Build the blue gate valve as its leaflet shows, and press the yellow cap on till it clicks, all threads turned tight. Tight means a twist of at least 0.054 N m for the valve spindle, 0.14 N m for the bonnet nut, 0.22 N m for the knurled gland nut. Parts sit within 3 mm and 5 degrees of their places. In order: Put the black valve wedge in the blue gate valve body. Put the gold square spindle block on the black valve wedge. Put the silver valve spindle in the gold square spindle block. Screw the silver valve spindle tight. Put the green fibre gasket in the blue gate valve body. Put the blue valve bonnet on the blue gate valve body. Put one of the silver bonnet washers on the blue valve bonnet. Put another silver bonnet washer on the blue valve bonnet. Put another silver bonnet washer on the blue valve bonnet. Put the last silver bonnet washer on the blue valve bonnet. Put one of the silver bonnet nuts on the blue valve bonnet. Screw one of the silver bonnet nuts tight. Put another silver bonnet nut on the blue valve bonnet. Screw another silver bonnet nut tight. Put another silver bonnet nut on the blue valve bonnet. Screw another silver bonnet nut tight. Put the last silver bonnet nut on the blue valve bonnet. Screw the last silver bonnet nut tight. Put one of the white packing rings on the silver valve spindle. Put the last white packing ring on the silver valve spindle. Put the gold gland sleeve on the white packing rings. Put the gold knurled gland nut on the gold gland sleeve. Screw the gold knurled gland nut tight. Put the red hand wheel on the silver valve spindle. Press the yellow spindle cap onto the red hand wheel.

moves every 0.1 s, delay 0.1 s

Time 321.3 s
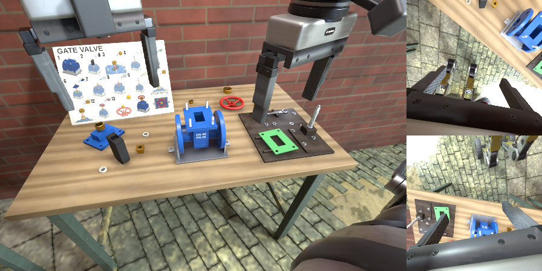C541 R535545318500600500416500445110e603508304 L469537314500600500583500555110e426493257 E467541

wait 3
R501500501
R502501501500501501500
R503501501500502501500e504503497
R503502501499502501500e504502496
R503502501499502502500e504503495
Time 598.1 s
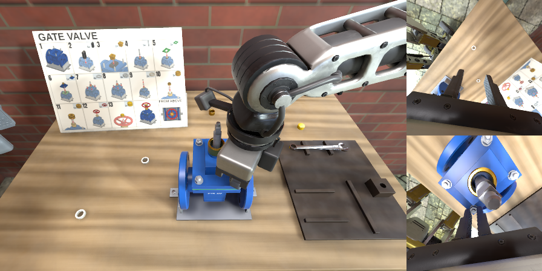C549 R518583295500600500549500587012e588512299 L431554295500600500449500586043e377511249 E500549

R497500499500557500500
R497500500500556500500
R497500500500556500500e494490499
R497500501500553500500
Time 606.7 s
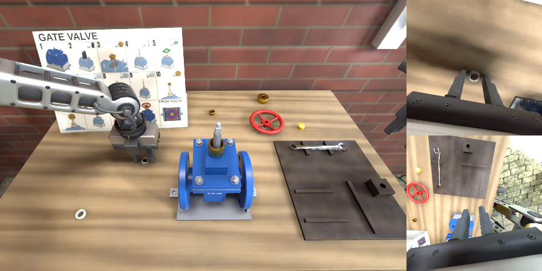C549 R573555296500600500535500407020e628516253 L459621331500600500600500502035e408528296 E500549

hold
hold
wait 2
L501487500
L503472499
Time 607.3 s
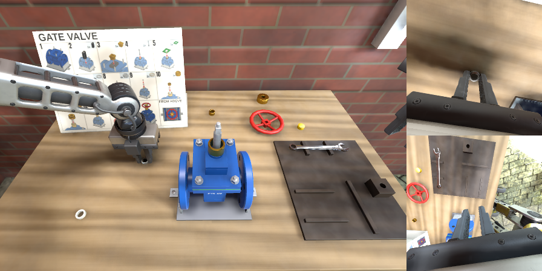C549 R573555296500600500535500407020e628516253 L459621330500600499600500502021e408528296 E500549

L510457495
L517448491
L525444487e507469498
L531446484e512469500
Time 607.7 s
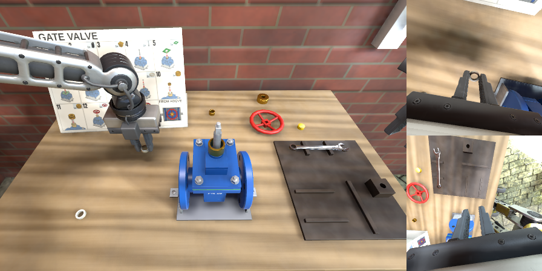C549 R573555296500600500535500407020e628516253 L463604329500600500600500502021e407519295 E500549

L536450482e517472502
L538452481e521474502
L539453480e524474502
L539453480e526475501
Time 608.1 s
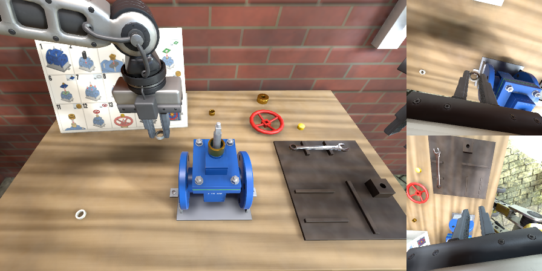C549 R573555296500600500535500407020e628516253 L480579320500600500600500502021e414506295 E500549

L539453480e528475500
L539454481e529476498
L539456481e531477497
L537461481e531480496
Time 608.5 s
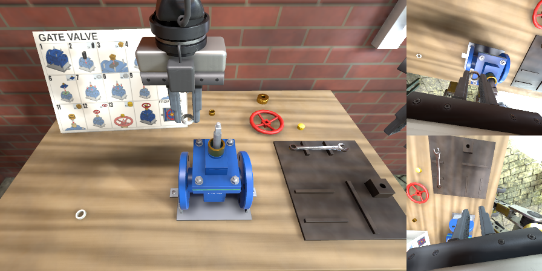C549 R573555296500600500535500407020e628516253 L497559312500600500600500502021e426495295 E500549

L529478485e525488498
L519496491e517496500
L509503496
hold
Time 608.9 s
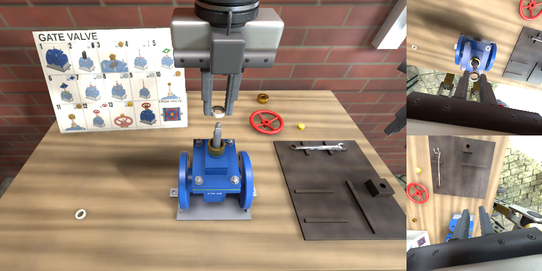C549 R573555296500600500535500407020e628516253 L508551306500600500600501502021e437489294 E500549

hold
hold
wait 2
L500505501
L500510501
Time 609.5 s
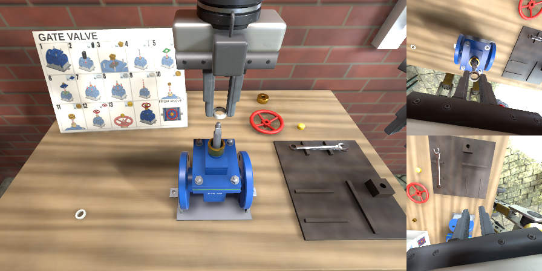C549 R573555296500600500535500407020e628516253 L508552306500600500600500502021e437490294 E500549

L500517501
L500521500
L500519500
L500514500
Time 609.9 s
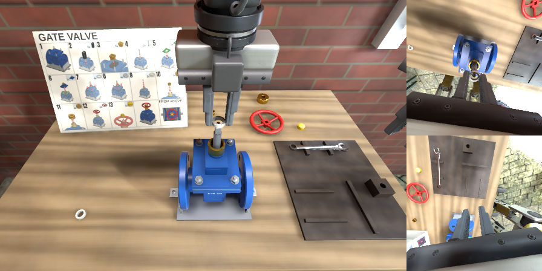C549 R573555296500600500535500407020e628516253 L508557307500600500600500502021e437492296 E500549

L500510500
L500509500
L500512500
L500517500
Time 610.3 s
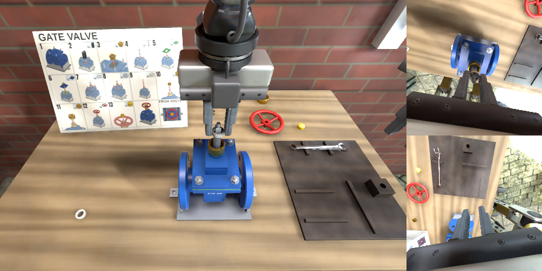C549 R573555296500600500535500407020e628516253 L508563307500600500600500502021e438494297 E500549

L500516500
L500512500e501502501
L500507500
L500504500
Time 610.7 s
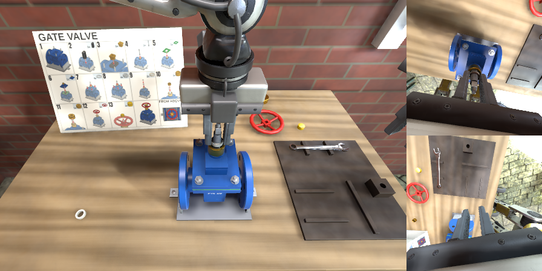C549 R573555296500600500535500407020e628516253 L508570307500600500600500502021e438497298 E500549

hold
hold
hold
L500500500500500500512
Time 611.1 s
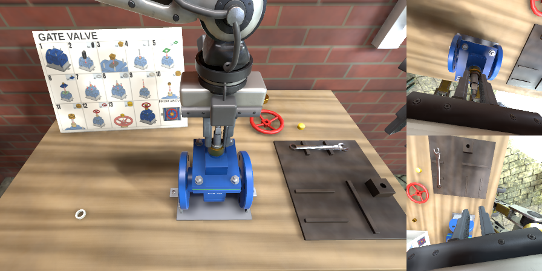C549 R573555296500600500535500407020e628516253 L508571307500600500600500502021e439497299 E500549

hold
hold
hold
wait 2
L500488500
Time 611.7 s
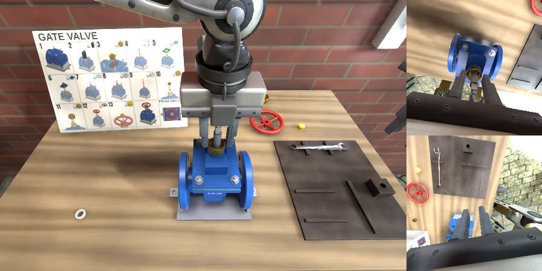C549 R573555296500600500535500407020e628516253 L508571307500600500600500502033e439497299 E500549

L499474500500501500500
L497458499500503500500
L491451498500505500503
L475460496500506500500e474485486
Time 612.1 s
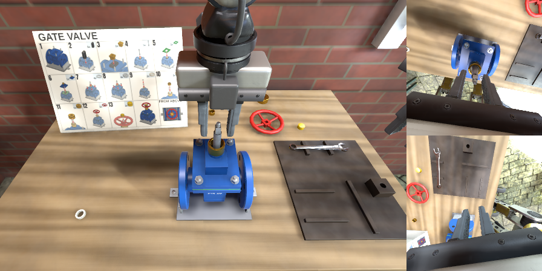C549 R573555296500600500535500407020e628516253 L507563307500600500600500501033e437493296 E500549

L459479493500507500500e460493485
L452505492500508500500e454506488
L452526492499508500500e454516491
L453537492499509501500
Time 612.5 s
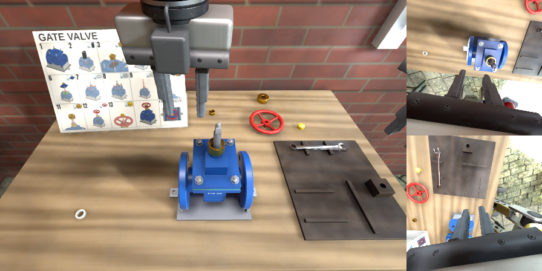C549 R573555296500600500535500407020e628516253 L492551304500600500599500490036e421491291 E500549

L454539491500509501500
L455539491500509500500
L455539492500509500500
L455539492500509500500e462526476
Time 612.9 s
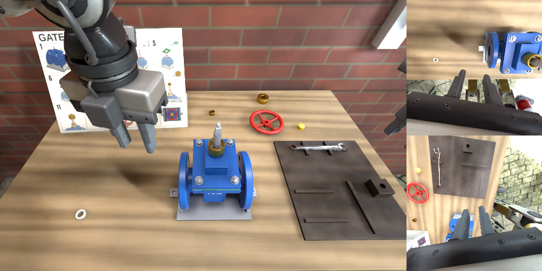C549 R573555296500600500535500407020e628516253 L472568300500600500597500476036e402502285 E500549

L456539492500509501500
L456538492500509501500
L455539492500509500500
L455539492500508500500
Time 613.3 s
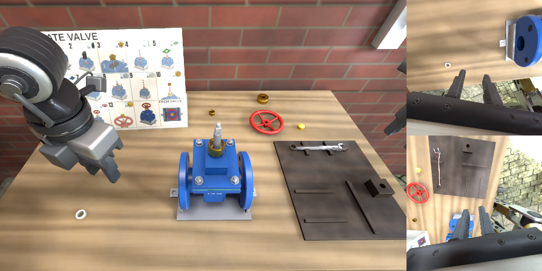C549 R573555296500600500535500407020e628516253 L453585296500600500593500463036e386514274 E500549

L456539492500507500500
L460540493501506501500
L465539494501504501500
L477533496500502500500e493515482
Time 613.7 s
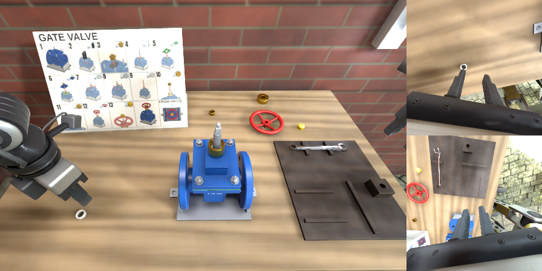C549 R573555296500600500535500407020e628516253 L436600293501600500589499454036e376526256 E500549

L488524498500501500500e498511494
L496513500e500506500
Le500502501
L500500500
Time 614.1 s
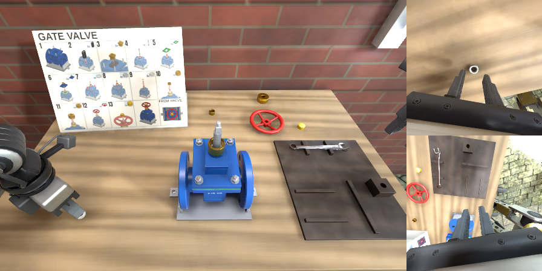C549 R573554296500600500535500407020e628516253 L428612291500600500587500451036e374530251 E500549

hold
hold
L500504500
L500509500
L500513500
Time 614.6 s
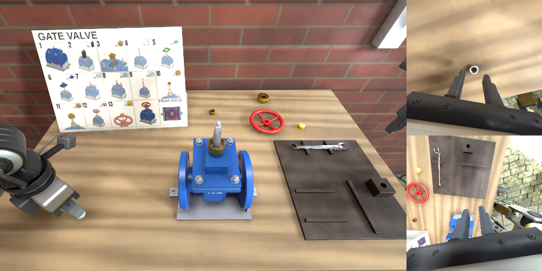C549 R573554296500600500535500407020e628516253 L428612292500600500587500452036e374531251 E500549

L499514500
L500513500
L500510501
L500506501
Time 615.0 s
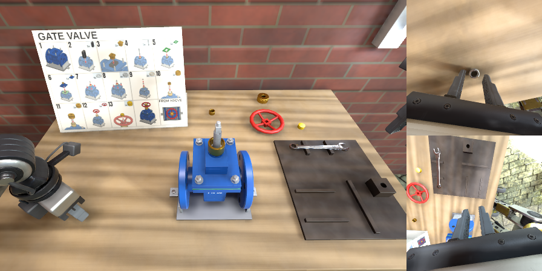C549 R573554296500600500535500407020e628516253 L427618291500600500588500452036e375532253 E500549

L500504500
hold
hold
hold
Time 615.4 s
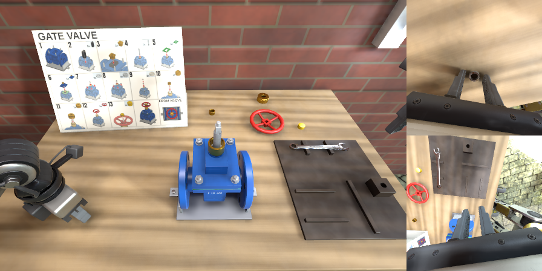C549 R573554296500600500535500407020e628516253 L428620292500600500588500452036e375532255 E500549

L500500500500500500482
hold
hold
hold
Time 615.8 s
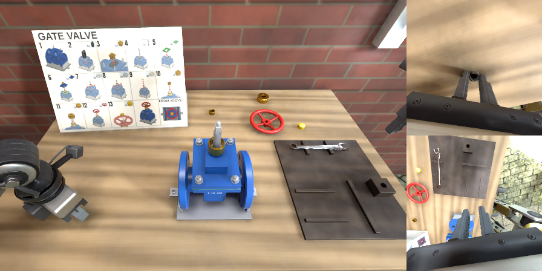C549 R573554296500600500535500407020e628516253 L428620292500600500588500452021e375532255 E500549

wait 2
L501489500
L505476501
L518465503
L531460506
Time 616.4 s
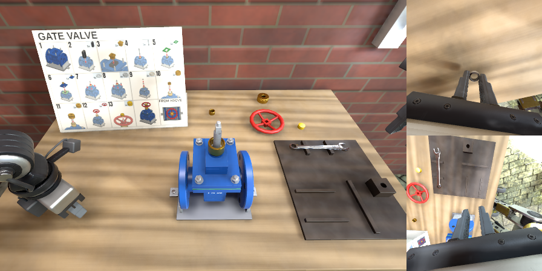C549 R573554296500600500535500407020e628516253 L429616292500600500588500452021e375531253 E500549

L540459508
L544461508
L545462508
L545462508
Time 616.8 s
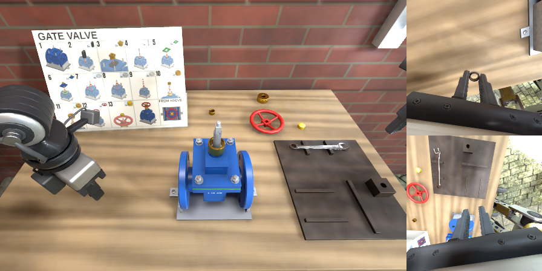C549 R573554296500600500535500407020e628516253 L447596295500600500587500452021e380525266 E500549

L545462508
L546463508e535473535
L546463508
L545462508
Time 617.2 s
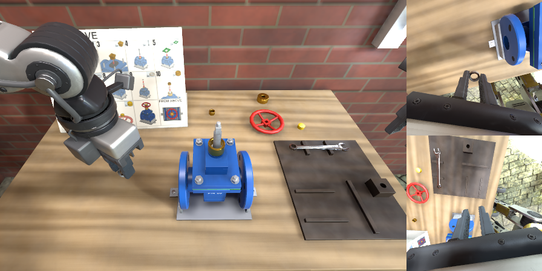C549 R573555296500600500535500407020e628516253 L466580299500600500588500452021e394516284 E500549

L545462508
L545462508
L545463508e543477514
L545464509e544477510
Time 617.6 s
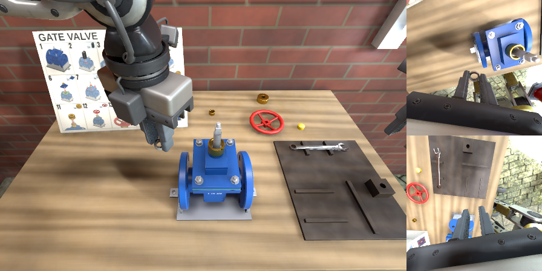C549 R573555296500600500535500407020e628516253 L486564302500600500588500452021e412506294 E500549

L545466509e544481507
L542471507e541486505
L531486505e531493504
L519501504
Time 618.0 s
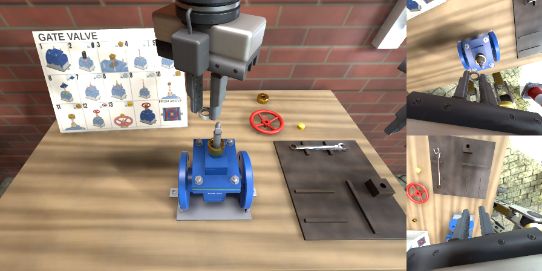C549 R573555296500600500535500407020e628516253 L502551306500600500588500452021e431497297 E500549

L508506503
L503503501
hold
hold
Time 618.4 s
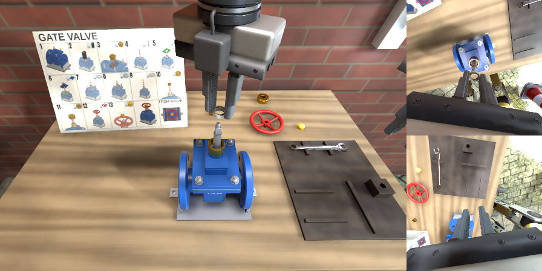C549 R573555296500600500535500407020e628516253 L508552307500600500588500452021e436497299 E500549

L499505500
L499510500
L499516500
L500521500
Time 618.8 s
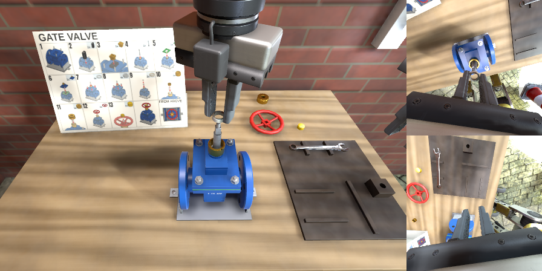C549 R573555296500600500535500407020e628516253 L508555307500600500587500452021e436498299 E500549

L500520500
L500514500
L500509500
L500508500
